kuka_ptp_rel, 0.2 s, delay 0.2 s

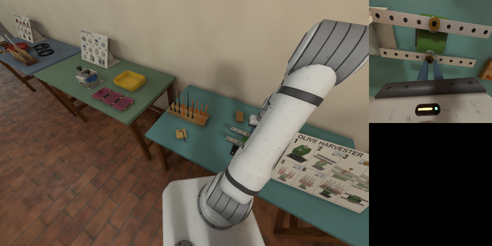R joints 43 28 122 -1 30 161, 382 -307 164, 0 -1 -100, 40 92 -1, 13. Torso joints 543. Base. Camera -1 140 808, 61 -7 -79, -12 -99 0

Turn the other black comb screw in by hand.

PTP_REL {A1 0.82, A2 0.79, A3 -1.45, A4 0.20, A5 0.70, A6 -1.00}
GRIP(11.5)
